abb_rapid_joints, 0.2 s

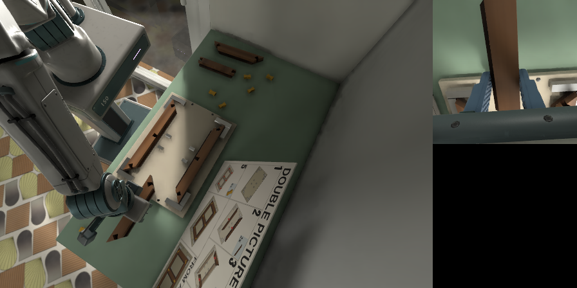R joints 27 37 -15 112 17 34 41, 426 -299 906, 0 1 -100, -100 9 0, 33. Torso joints 570. Base. Camera 639 -255 1522, -14 30 -94, 92 40 -1
MoveAbsJ [27.5,37.0,-15.0,111.6,16.7,33.8,41.4], vmax, fine, tool0;
g_MoveTo 33.3;
Set_torso [569.5];
Set_base [0.0,0.0,0.0];

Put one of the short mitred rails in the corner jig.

MoveAbsJ [30.4,35.3,-9.8,114.3,11.6,32.0,26.6], vmax, fine, tool0;
g_MoveTo 0.1;
